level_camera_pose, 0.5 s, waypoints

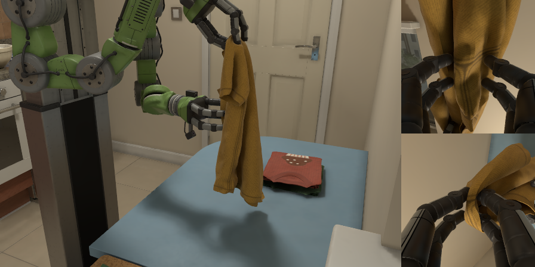R 82 99 838, 70 68 -23, -65 73 21, 0, tips 19 -1 146, 18 9 149, -18 6 148, -18 -10 148. L 68 295 875, 78 0 -63, 63 1 78, 39, tips 18 27 147, 18 -28 147, -18 -28 147, -18 27 147. Base. Camera 574, 0 36 93, 100 0 0
R520525459570568477435573521000t500500500i500500500m500500500r500500500 L517574469578500437563501578039t500500500i500500500m500500500r500500500 B500500500

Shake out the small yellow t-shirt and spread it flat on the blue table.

Rt499525483i500456468m500459469r500542470 L517574469578500437563501578022t500491500i500509500m500509500r500491500
